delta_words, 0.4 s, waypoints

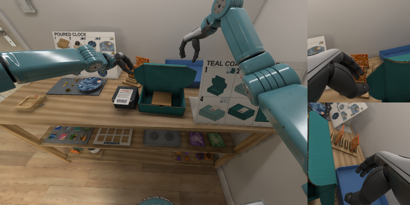R 171 251 542, 5 100 -3, -58 5 81, 54, tips 16 12 124, 21 81 125, 4 81 125. L -116 306 520, 54 81 24, 12 21 -97, 23, tips 15 -28 124, 21 -66 125, 4 -66 125. Base. Camera 484, 0 73 68, 100 0 0

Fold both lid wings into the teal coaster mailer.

R right 1 tipaway 0 open 1t500499500i500500500m500500500 L left 18 up 30 near 38 tipaway 12 cw 2 tipleft 2 open 1t500500500i500500500m500500500 B500500500
